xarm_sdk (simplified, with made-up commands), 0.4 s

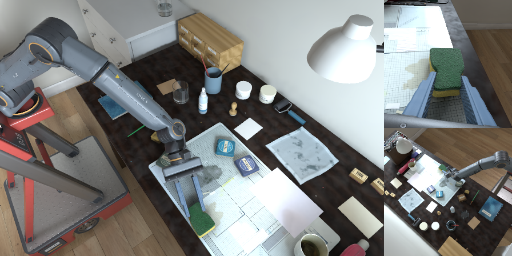R 409 -749 30, -22 -77 -59, -96 28 -1, 43. Camera 225 -997 876, 36 50 -79, 81 -59 -1
arm.set_servo_cartesian([409.4, -749.5, 30.0, -179.2, -53.6, -106.7])
arm.set_gripper_position(289)

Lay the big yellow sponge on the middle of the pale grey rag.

arm.set_servo_cartesian([368.6, -749.1, 57.8, -179.4, -53.4, -106.7])
arm.set_gripper_position(277)
